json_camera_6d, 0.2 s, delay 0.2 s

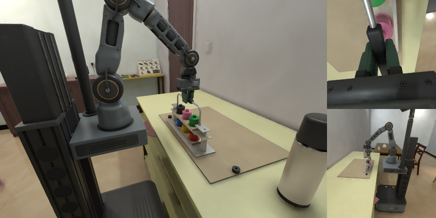R 116 -45 704, 3 93 37, -95 15 -27, 17. Base. Camera 1181, -4 -93 -37
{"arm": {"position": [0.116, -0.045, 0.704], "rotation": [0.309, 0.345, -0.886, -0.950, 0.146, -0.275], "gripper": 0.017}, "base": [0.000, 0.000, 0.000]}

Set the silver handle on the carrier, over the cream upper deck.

{"arm": {"position": [0.116, -0.037, 0.708], "rotation": [0.309, 0.345, -0.886, -0.950, 0.147, -0.275], "gripper": 0.009}, "base": [0.000, 0.000, 0.000]}
